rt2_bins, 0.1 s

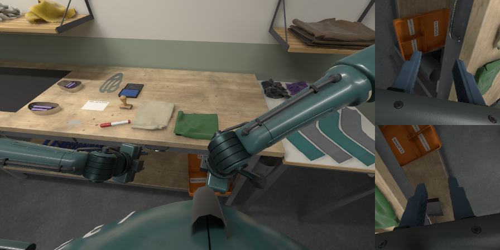R 327 -49 754, 26 1 -97, -96 14 -26, 30. L 390 202 690, 57 -14 -81, 80 -14 58, 44. Base. Head 6 46. Camera 109 8 1186, 69 7 -72, 10 -100 0

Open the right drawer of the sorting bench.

0 128 128 128 128 128 128 186 132 131 120 128 115 129 153 128 128 128 128 128
